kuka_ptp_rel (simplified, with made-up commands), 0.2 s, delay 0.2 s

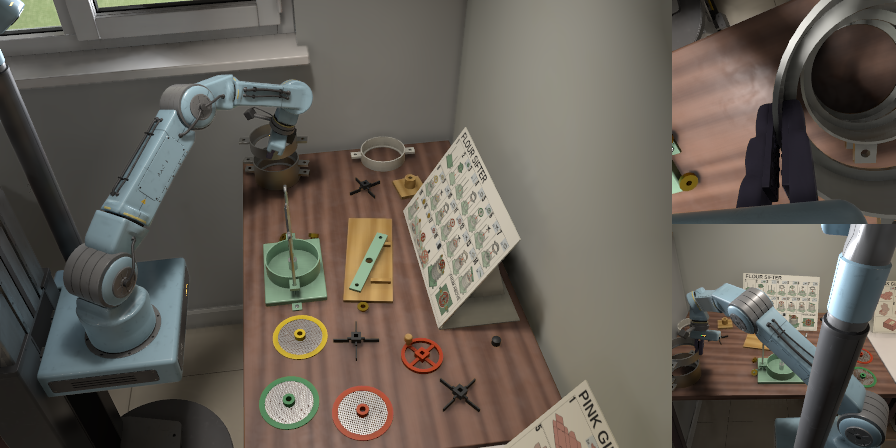R joints -59 56 -23 64 8 99 9, 419 501 144, -41 7 -91, 15 99 1, 3. Torso joints 519. Camera 468 -950 1153, 6 74 -67, 99 -12 -4

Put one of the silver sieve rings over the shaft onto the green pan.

PTP_REL {A1 3.00, A2 -4.03, A3 2.31, A4 0.97, A5 -11.38, A6 6.49, A7 -14.55}
GRIP(0.0)
